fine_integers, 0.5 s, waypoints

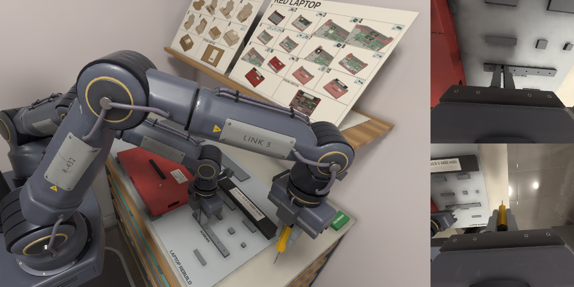R 464 -496 203, 1 0 -100, 1 -100 0, 16. L 422 -260 27, 0 0 -100, 1 -100 0, 5. Base. Camera 134 -632 620, 53 64 -55, 81 -58 10
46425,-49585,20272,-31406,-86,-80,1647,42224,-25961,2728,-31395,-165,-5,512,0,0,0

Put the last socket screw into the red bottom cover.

46461,-49622,20341,-31410,-86,-79,14,41526,-21776,7728,-31429,-41,25,13,-3,-4,-8
